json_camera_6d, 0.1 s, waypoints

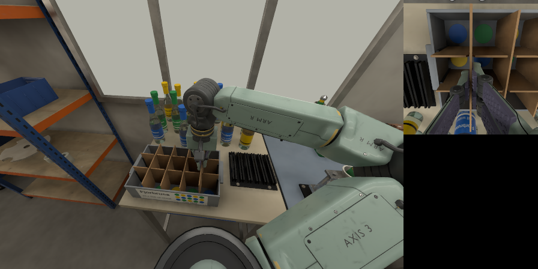R 2 98 469, 0 74 67, -99 -7 8, 2. Base. Head 6 42. Camera 508, 0 -74 -67
{"arm": {"position": [0.002, 0.098, 0.469], "rotation": [-0.111, 0.666, -0.737, -0.994, -0.074, 0.082], "gripper": 0.002}, "base": [0.000, 0.000, 0.000], "head": [0.106, 0.735]}

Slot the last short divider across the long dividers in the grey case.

{"arm": {"position": [0.002, 0.119, 0.488], "rotation": [-0.110, 0.667, -0.737, -0.994, -0.075, 0.081], "gripper": 0.000}, "base": [0.000, 0.000, 0.000], "head": [0.091, 0.724]}
